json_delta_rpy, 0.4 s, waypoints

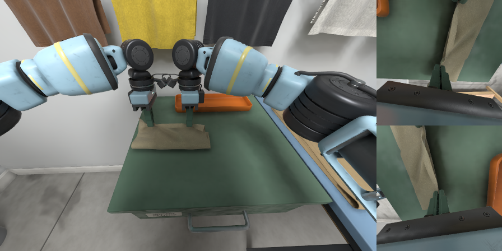R 562 -4 848, -22 0 -98, 98 3 -22, 2. L 562 132 848, -19 -1 -98, -98 -2 19, 2. Base. Head 0 45. Camera 242 0 1154, 71 0 -71, 0 -100 0

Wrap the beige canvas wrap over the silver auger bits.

{"right": {"position": {"x": 4.4, "y": 0.3, "z": -13.0}, "rotation": {"roll": 0.0, "pitch": -0.2, "yaw": -0.1}, "grip": 0.05}, "left": {"position": {"x": 3.7, "y": -0.1, "z": -13.0}, "rotation": {"roll": 0.0, "pitch": 0.3, "yaw": 0.0}, "grip": 0.00}, "head": {"pan": -0.1, "tilt": -0.2}}
